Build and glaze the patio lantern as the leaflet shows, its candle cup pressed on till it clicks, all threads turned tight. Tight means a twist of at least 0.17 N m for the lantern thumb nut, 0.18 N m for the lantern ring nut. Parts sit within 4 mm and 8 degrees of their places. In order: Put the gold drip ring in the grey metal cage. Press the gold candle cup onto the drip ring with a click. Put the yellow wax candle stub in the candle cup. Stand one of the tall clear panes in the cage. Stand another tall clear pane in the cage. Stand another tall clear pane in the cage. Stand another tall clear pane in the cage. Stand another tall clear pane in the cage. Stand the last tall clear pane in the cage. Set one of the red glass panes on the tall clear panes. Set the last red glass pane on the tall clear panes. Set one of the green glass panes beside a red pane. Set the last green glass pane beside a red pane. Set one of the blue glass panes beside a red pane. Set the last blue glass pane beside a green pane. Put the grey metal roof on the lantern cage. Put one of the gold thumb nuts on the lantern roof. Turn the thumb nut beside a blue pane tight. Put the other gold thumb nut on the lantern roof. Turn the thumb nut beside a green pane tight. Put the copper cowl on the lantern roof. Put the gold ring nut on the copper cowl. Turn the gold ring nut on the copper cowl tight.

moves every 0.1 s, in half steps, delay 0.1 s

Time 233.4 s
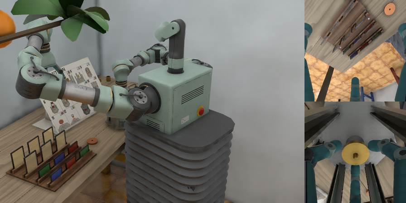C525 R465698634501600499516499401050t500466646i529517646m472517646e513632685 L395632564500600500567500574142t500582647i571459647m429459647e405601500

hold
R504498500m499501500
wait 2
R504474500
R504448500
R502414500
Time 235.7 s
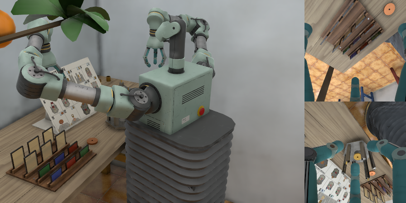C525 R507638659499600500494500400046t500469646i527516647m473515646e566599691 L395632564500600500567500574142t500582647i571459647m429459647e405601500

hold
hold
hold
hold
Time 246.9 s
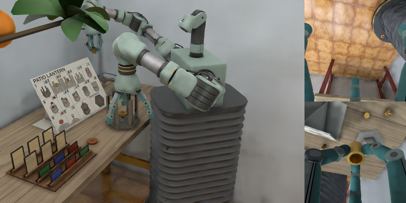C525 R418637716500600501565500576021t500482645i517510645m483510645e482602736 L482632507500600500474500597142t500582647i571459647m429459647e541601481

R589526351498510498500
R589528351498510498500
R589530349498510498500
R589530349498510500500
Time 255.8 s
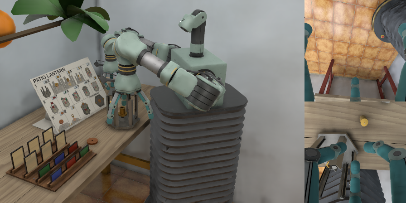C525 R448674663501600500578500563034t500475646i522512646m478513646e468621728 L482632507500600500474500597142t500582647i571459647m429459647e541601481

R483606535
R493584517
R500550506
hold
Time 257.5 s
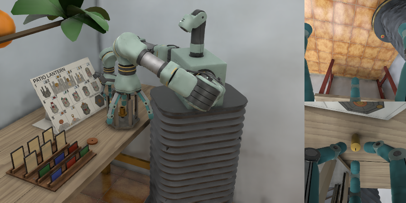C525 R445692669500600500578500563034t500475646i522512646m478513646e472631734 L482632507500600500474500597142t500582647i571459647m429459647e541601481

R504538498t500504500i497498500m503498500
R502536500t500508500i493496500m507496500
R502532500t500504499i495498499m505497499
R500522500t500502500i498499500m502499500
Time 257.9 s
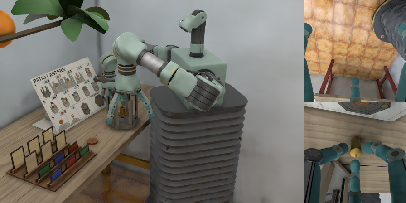C525 R445698669501600500578499563025t500480647i518510647m482510647e471633734 L482632507500600500474500597142t500582647i571459647m429459647e541601481

Rt500504500i496498500m504498500
Rt500504501
Rt500504500m504498500
Rt500502499i496498498m504498498
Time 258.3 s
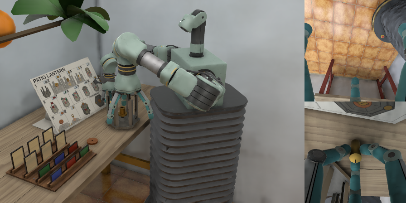C525 R445701669500600500578500563018t500483647i515509647m485509647e471635733 L482632507500600500474500597142t500582647i571459647m429459647e541601481

Rt500506496i491495495m508495495
Rt500510494i487492492m513492492
Rt500510495m512493493
Ri488493494
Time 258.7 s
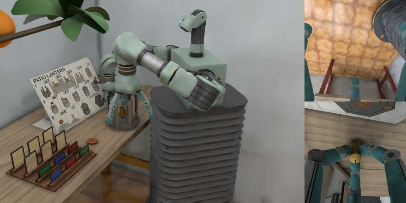C525 R445701669500600500578500563015t500485645i514508646m487507645e471635733 L482632507500600500474500597142t500582647i571459647m429459647e541601481

hold
R502494500
R502478502
R502456500
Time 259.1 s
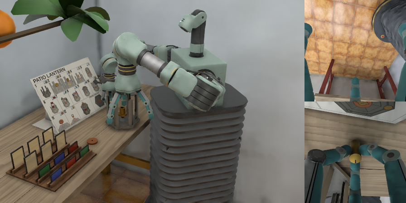C525 R445700669500600500578500563014t500485645i514508646m487507645e471635733 L482632507500600500474500597142t500582647i571459647m429459647e541601481

R502420500
R502388500
R502362498e500432496
R506348495
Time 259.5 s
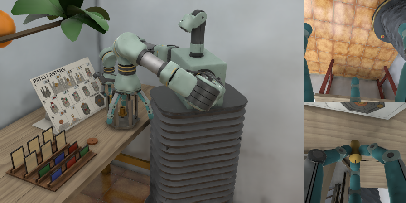C525 R445689669500600500578500563014t500485645i514508646m487507645e472631734 L482632507500600500474500597142t500582647i571459647m429459647e541601481

R514346481
R525350464
R537362439
R551380418
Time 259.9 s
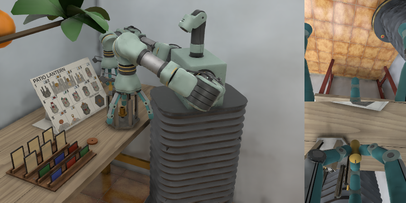C525 R446668667500600500578500563014t500485645i514508646m487507645e471619732 L482632507500600500474500597142t500582647i571459647m429459647e541601481

R563408395
R570436381
R572474378
R570502383
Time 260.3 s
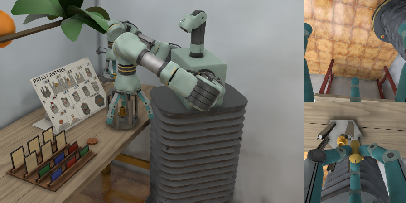C525 R456652650500600500578500563014t500485645i514508646m487507645e464609720 L482632507500600500474500597142t500582647i571459647m429459647e541601481

R556522406
R542526433
R525520464
R513510485
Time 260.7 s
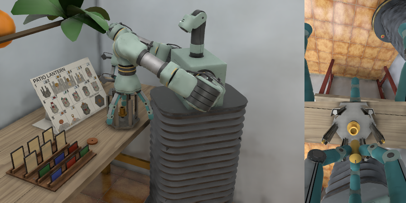C525 R464654635500600501578499563014t500485645i514508646m487507645e455608704 L482632506500600500474500597142t500582647i571459647m429459647e541601481

hold
hold
hold
hold
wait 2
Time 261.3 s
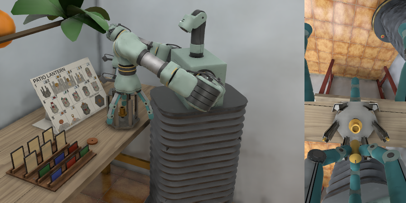C525 R465655634500600500578500563014t500485645i514508646m487507645e454609701 L482632507500600500474500597142t500582647i571459647m429459647e541601481

R502498504
hold
Rt500508496i488492493m511494494
hold
hold
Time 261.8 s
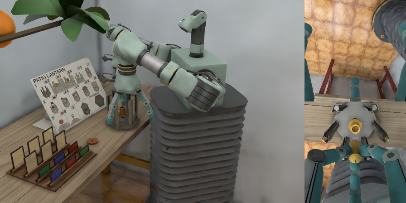C525 R465655634500600500578500563014t500485645i514508646m487507645e454609702 L482632507500600500474500597142t500582647i571459647m429459647e541601481

R502512502502500502500
R502528502504500502500
R502552502
R502570502
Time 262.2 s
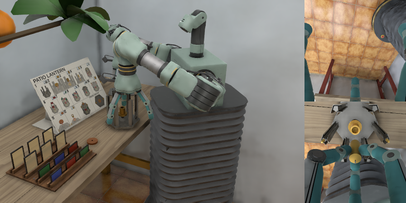C525 R465657634500600501578500563014t500484645i514507646m487507645e454610701 L482632507500600500474500597142t500582647i571459647m429459647e541601481

R502584502
R502590504
R504580504
R504564502
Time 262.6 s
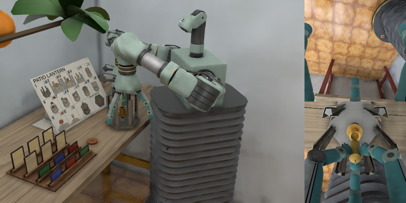C525 R465670634500600502578499563014t500484645i514507646m487507645e452617701 L482632507500600500474500597142t500582647i571459647m429459647e541601481

R504538502
R502518502
hold
R502500502
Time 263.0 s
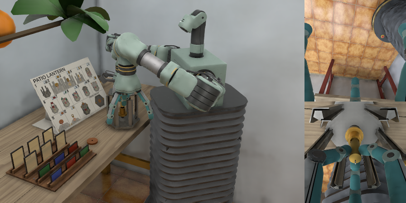C525 R465677634499600502578499563014t500484645i514507646m487507645e451623701 L482632507500600500474500597142t500582647i571459647m429459647e541601481

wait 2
R502500500
R502504500
R502508500
R502512502
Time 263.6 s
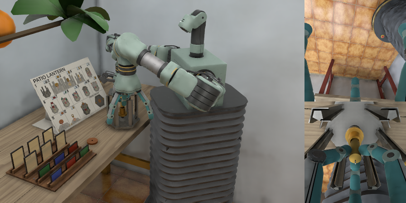C525 R465678634499600502578499563014t500484645i514507646m487507645e451623701 L482632507500600500474500597142t500582647i571459647m429459647e541601481

R502514502
R502514502
R502514502
R502512502
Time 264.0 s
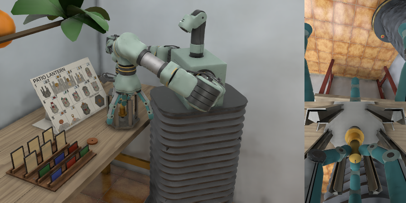C525 R465680634499600502578499563014t500484645i514507646m487507645e451625701 L482632507500600500474500597142t500582647i571459647m429459647e541601481

R502512502t500507497i490493494m509494495
R502510502t500503499i496497498m504498498
R502508502t500499500i501500500m499500500
Rt500498500i502501500m498501500
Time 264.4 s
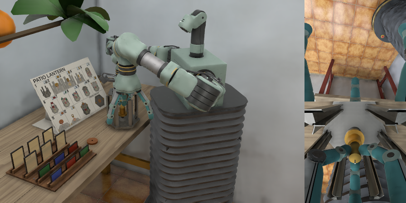C525 R465682634499600502578499563015t500484646i514507646m486507646e451626701 L482632507500600500474500597142t500582647i571459647m429459647e541601481

Rt500497500i502502500m497502500
Rt500497500i503502500m497502500
hold
Rt500498500i503502500m497502500
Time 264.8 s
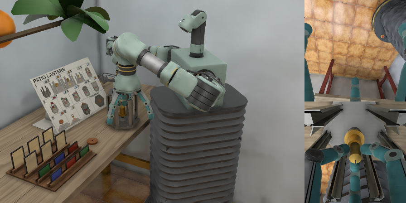C525 R465683634499600502578499563022t500480646i517509646m483509646e451627701 L482632507500600500474500597142t500582647i571459647m429459647e541601481

Rt500498500
Ri502501501m498502501 Lt500497500i498501500m502501500
R502484500t500498501 Lt500489500i490506500m510506500
R502466502t500496501i503502501m497502501 Lt500488500i490506500m510506500
R501438508498508500500t500492500i506504500m493504500 Lt500490500i490506500m510506500
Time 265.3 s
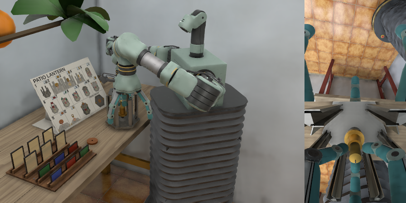C525 R465682634499600502578499563029t500478646i520511647m481512646e451627701 L482632507500600500474500597134t500575647i565463647m435463647e541601481

R498414520496520500500t500493500 Lt500493500i491505500m509505500
R495392538496538500500 Lt500494500i490506500m510506500
R493376556496556500500m498501500 Lt500495500i490505500m510505500
R492368568498568500500 Lt500494500i490505500m509505500
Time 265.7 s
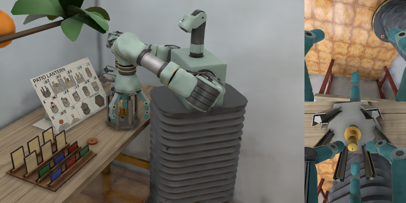C525 R464670637500600501585500553043t500470647i525515647m474515646e452620704 L482632506500600500474500597109t500565647i553469647m447469647e541601481

R492364572500574500500 Lt500493500i490506500m510506500
R490370569500574498500 Lt500492500i490506500m510506500
R493378564500568498500 Lt500492500i490506500m510506500
R494402552500556500500 Lt500492500i490506500m510506500
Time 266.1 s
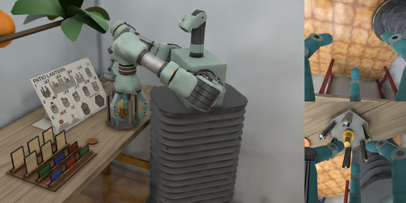C525 R462649648500600500598500518043t500470647i526515647m474515646e460610714 L482632507500600500474500597086t500557647i542476647m458476647e541601481

R497426540500542500500 Lt500492500i490506500m510506500
R498454526500526500500 Lt500492500i489506500m511506500
Lt500489500i489506500m511506500
Lt500488500i489507500m511506500
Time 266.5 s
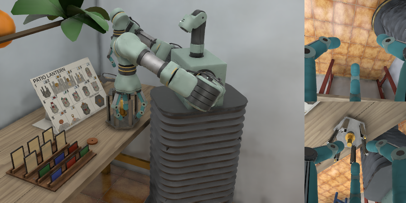C525 R462638654500600499600500495043t500470647i526515647m474515646e466604719 L482632507500600500474500597062t500547647i530482647m470482647e541601481

Lt500488500i489506500m511506500
Lt500487500i495503500m505503500
Lt500487499i495503499m505503499
Lt500487499
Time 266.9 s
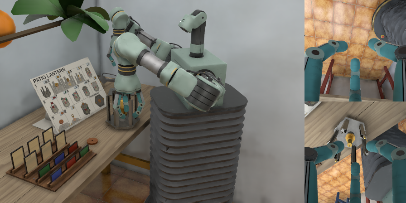C525 R461637654500600500600500494043t500470647i526515647m474515646e466603720 L482632507500600500474500597036t500531647i520488647m480488647e541601481

Lt500494497i489506495m511507495
Lt500499500i499501500m501501500
L504494502t500497499i496503498m504502498
Lt500486495i486508492m513508492
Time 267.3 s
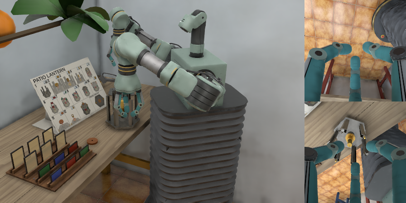C525 R461637654500600500600500494043t500470647i526515647m474515646e466603720 L482632507500600500474500597021t500523645i514492645m486492645e541601481

Lt500498501i503498501m497498501
Lt500497499i496502498m505503498
Lt500506503i511494505m490494505
Lt500503502i507496503
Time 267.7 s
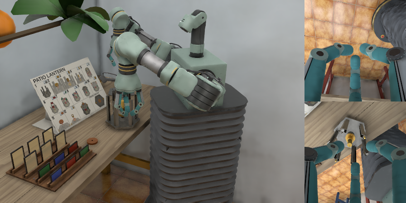C525 R461637654500600500600500494043t500470647i526515647m474515646e466603720 L482631507500600500474500597012t500517644i511494643m489494643e541601481

hold
R504496500
R504490500e498490498 L504490502e496492500
R502478500e498478498 L504480502e496482500
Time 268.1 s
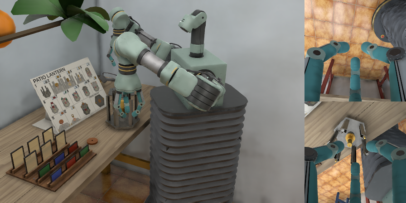C525 R462637654500600500600500494043t500470647i526515647m474515646e466603720 L482631507500600500474500597024t500520647i517490646m482490646e541600481

R502464502e498464498 L504464502e496466500
R502452502e498452498 L502450500e496454500
R502438502e498442498 L502438500e496442502
R502428502e500432496 L502426500e496432504
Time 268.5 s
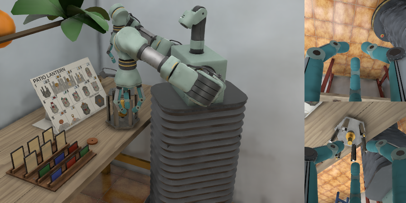C525 R462632654500600500600500494043t500470647i526515647m474515646e466599720 L482626507500600500474500597025t500520647i518490646m482490646e541596481

R502422502e500430496 L502422502e496428506
R502428500e500432496 L502426502e496430504
R504434500e498436496 L502432502e496436504
R504438500e498440496 L502438502e496440502
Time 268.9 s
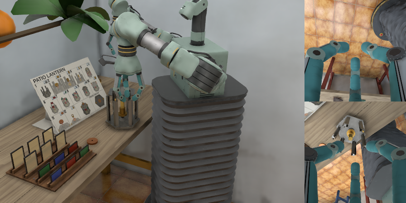C525 R461621654500600500600500494043t500470647i526515647m474515646e467588719 L482615507500600500474500597025t500520647i518490646m482490646e541586482

R502440502e498442498 L502442500e496442502
R502440502e498442498 L502440500e496442502
R502442502e498444498 L502442500e496442500
R502440502e498442498 L502438502e496442502
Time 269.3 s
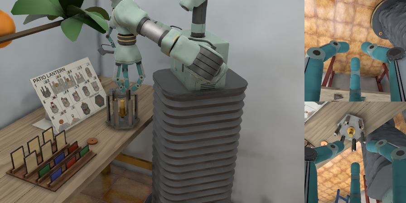C525 R461612654500600500600500494043t500470647i526515647m474515646e467579719 L482606507500600500474500597025t500520647i518490646m482490646e541576482

R502442502e496444498 L502442502e496444500
R502438502e498440498 L502438502e494440502
R504436500e498438496 L502436502e494438502
R504438500e498440496 L502436502e496440502
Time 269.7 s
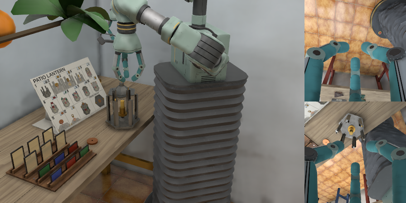C525 R461602654500600500600500494043t500470647i526515647m474515646e467570719 L482597507500600500474500597025t500520647i518490646m482490646e541567482

R504442500e496444496 L504440502e496444502
R502446502e496446498 L504444502e496446500
R502442502e496444498 L504442502e496444500
R502442502e496442498 L502442500e496444500
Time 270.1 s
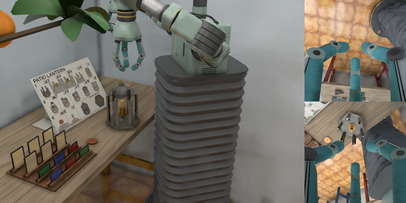C525 R462594654500600500600500494043t500470647i526515647m474515646e467561719 L482588507500600500474500597025t500520647i518490646m482490646e541558482

R502448502e496446500 L502448500e496448498
R504462502e496458500 L502460500e494458498
R504476502 L502474502
hold
